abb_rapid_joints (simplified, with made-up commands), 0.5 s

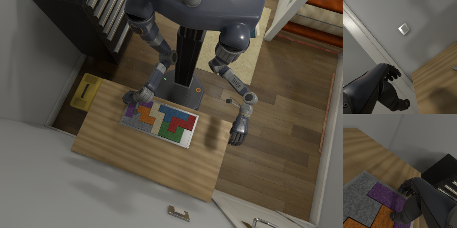R joints 94 -24 -96 100 -61 -92 83, 397 -221 857, 10 1 -100, 2 -100 0, 59, tips 15 9 124, 21 83 126, 4 84 126, -13 84 121, -27 84 109. L joints -16 -14 69 111 72 -57 -60, 407 413 970, 60 2 -80, -80 1 -60, 68, tips 15 -6 124, 21 -88 126, 4 -88 125, -13 -89 121, -28 -91 108. Torso joints 638. Base. Camera 584 113 1956, -19 -6 -98, -34 94 1
T_ROB_R: MoveAbsJ [93.9,-24.3,-95.9,100.0,-61.0,-92.4,83.5], v10, fine, tool0;
T_ROB_R: g_MoveTo 59.3;
T_ROB_R: Set_thumb [15.1,9.2,124.5];
T_ROB_R: Set_index [20.8,83.4,125.8];
T_ROB_R: Set_middle [4.4,83.6,125.7];
T_ROB_R: Set_ring [-12.7,83.6,121.1];
T_ROB_R: Set_little [-27.2,84.4,109.3];
T_ROB_L: MoveAbsJ [-16.4,-13.7,69.4,111.0,71.8,-57.0,-59.8], v10, fine, tool0;
T_ROB_L: g_MoveTo 67.7;
T_ROB_L: Set_thumb [14.8,-5.6,124.2];
T_ROB_L: Set_index [20.9,-88.1,125.6];
T_ROB_L: Set_middle [3.8,-88.4,125.4];
T_ROB_L: Set_ring [-12.8,-88.7,121.2];
T_ROB_L: Set_little [-27.9,-90.8,108.4];
Set_torso [638.0];
Set_base [0.0,0.0,0.0];

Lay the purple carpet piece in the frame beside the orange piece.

T_ROB_R: MoveAbsJ [95.1,-23.6,-96.2,108.0,-59.7,-92.6,75.4], v100, fine, tool0;
T_ROB_R: g_MoveTo 58.9;
T_ROB_R: Set_thumb [15.2,9.4,124.5];
T_ROB_R: Set_index [20.8,84.0,125.8];
T_ROB_R: Set_middle [4.4,84.1,125.7];
T_ROB_R: Set_ring [-12.7,84.1,121.1];
T_ROB_R: Set_little [-27.8,85.5,109.1];
T_ROB_L: MoveAbsJ [-16.3,-13.8,69.2,111.0,71.8,-56.9,-59.7], v10, fine, tool0;
T_ROB_L: g_MoveTo 68.1;
T_ROB_L: Set_thumb [14.8,-5.5,124.2];
T_ROB_L: Set_index [20.8,-88.3,125.6];
T_ROB_L: Set_middle [3.8,-88.8,125.4];
T_ROB_L: Set_ring [-12.7,-88.9,121.2];
T_ROB_L: Set_little [-27.9,-91.0,108.4];
Set_base [0.1,0.0,0.0];
